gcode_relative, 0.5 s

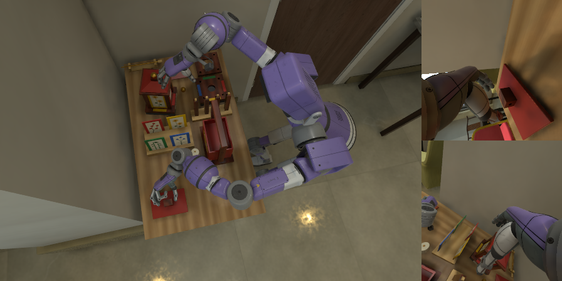R 537 -195 1145, 0 0 -100, 100 0 0, 96, tips 15 -12 123, 21 106 124, 4 106 125, -13 107 122. L 681 179 830, -1 79 -62, -100 -1 0, 60, tips 15 -9 124, 24 -84 125, 7 -84 126, -10 -40 66. Base. Camera 552 355 1997, -10 -33 -94, -98 21 3

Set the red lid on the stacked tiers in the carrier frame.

T2 G91 G1 X-0.1 Y1.0 Z-32.7 A0.5 B0.1 C0.0 S60.6
